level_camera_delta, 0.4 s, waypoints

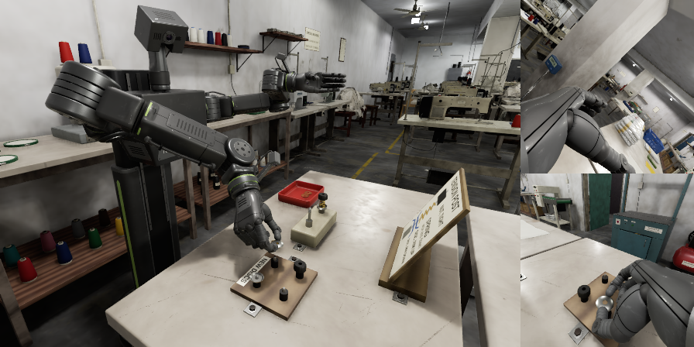R 34 299 426, 58 80 -18, -25 -3 -97, 10, tips 15 23 91, 15 54 92, 5 36 56, -9 35 50, -18 34 45. L 206 10 849, 45 0 -89, -89 2 -45, 81, tips 13 10 103, 18 -89 104, 3 -90 105, -11 -90 102, -24 -88 86. Base. Camera 348, 0 34 94, 100 0 0

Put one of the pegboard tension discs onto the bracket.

R556464572500467500490t500503499i501495498m500500500r500500500l500500500 L500500500 B500500500
